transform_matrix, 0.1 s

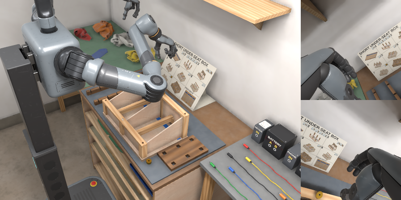R 564 -102 440, -1 0 -100, 97 -23 -1, 42, tips 17 17 124, 26 76 125, 6 76 125, -13 40 66. L 600 278 510, 0 -1 -100, -100 -2 0, 54, tips 17 13 122, 24 -58 126, 6 -57 124, -12 -33 68. Base. Camera -204 -1165 1196, 42 66 -62, 84 -54 1
right matrix: 0.232 0.973 -0.008 0.564 0.973 -0.232 -0.003 -0.102 -0.004 -0.007 -1.000 0.440; gripper: 0.042; thumb: 0.017 0.017 0.124; index: 0.026 0.076 0.125; middle: 0.006 0.076 0.125; ring: -0.013 0.040 0.066
left matrix: 0.021 -1.000 0.003 0.600 -1.000 -0.021 -0.005 0.278 0.005 -0.003 -1.000 0.510; gripper: 0.054; thumb: 0.017 0.013 0.122; index: 0.024 -0.058 0.126; middle: 0.006 -0.057 0.124; ring: -0.012 -0.033 0.068
base: 0.000 0.000 0.000

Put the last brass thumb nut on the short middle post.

right matrix: 0.215 0.977 -0.008 0.550 0.977 -0.215 -0.003 -0.114 -0.005 -0.008 -1.000 0.426; thumb: 0.017 0.018 0.124; index: 0.026 0.077 0.125; ring: -0.013 0.041 0.066
left matrix: 0.021 -1.000 0.004 0.600 -1.000 -0.021 -0.005 0.277 0.005 -0.004 -1.000 0.510; index: 0.024 -0.057 0.126; middle: 0.006 -0.058 0.124; ring: -0.013 -0.034 0.068
